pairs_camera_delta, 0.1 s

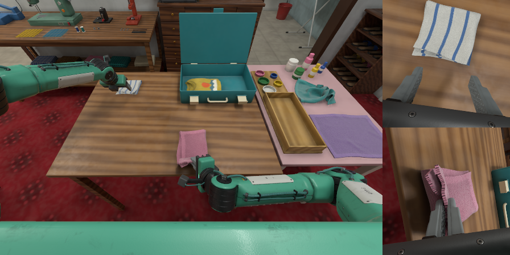R 11 129 625, -35 -22 91, 0 -97 -23, 5. L -369 -208 874, -1 12 99, 100 -1 1, 71. Base. Head 0 52. Camera 635, 0 -62 -79

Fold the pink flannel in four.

R: position x=+0 y=-22 z=-5 rotation rx=-8.6 ry=+0.0 rz=+0.0 grip=-5 | L: position x=+0 y=+0 z=+0 | base forward=+0 left=+0 turn_left=+0.0
